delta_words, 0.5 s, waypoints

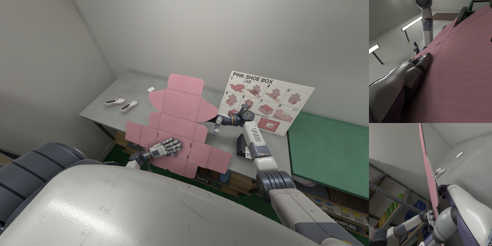R 96 517 339, -79 6 -61, -61 8 79, 96, tips 15 -23 117, 21 116 118, 4 117 119, -13 117 115, -28 114 95. L -75 716 325, 62 36 70, -69 68 26, 30, tips 57 -104 74, 27 -144 97, 4 -153 102, -18 -145 98, -39 -119 90. Base. Head 21 56. Camera 1531, 0 83 57, 100 0 0

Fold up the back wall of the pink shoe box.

R right 4 down 14 away 8 tipaway 4 tipright 2t500500500i500499500m500500500r500500500l501500500 L left 10 down 12 near 14 tipnear 18 ccw 3 tipleft 10 close 2t499500501i499504504m500500501r500500500l500495493 B500500500
